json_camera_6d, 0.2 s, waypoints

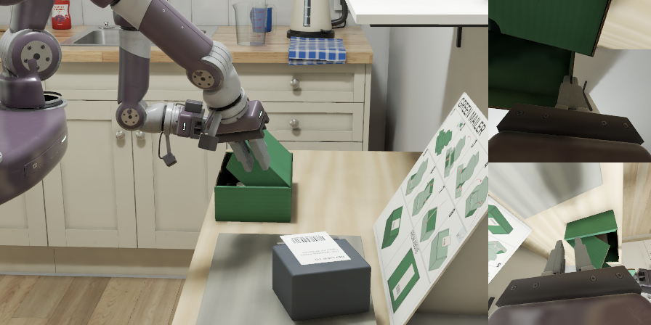R 22 -2 1466, 36 70 62, -90 9 42, 22. L -17 -72 1742, 99 14 2, 2 -25 97, 2. Base. Camera 1380, -1 -95 -30
{"right": {"position": [0.022, -0.002, 1.466], "rotation": [-0.238, 0.706, -0.667, -0.904, 0.090, 0.418], "gripper": 0.022}, "left": {"position": [-0.017, -0.072, 1.742], "rotation": [-0.144, 0.957, 0.253, 0.020, -0.253, 0.967], "gripper": 0.002}, "base": [0.000, 0.000, 0.000]}

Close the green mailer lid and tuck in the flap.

{"right": {"position": [0.033, -0.009, 1.470], "rotation": [-0.047, 0.760, -0.648, -0.930, 0.204, 0.307], "gripper": 0.022}, "left": {"position": [-0.018, -0.068, 1.742], "rotation": [-0.170, 0.953, 0.249, 0.022, -0.249, 0.968], "gripper": 0.000}, "base": [0.000, 0.000, 0.000]}
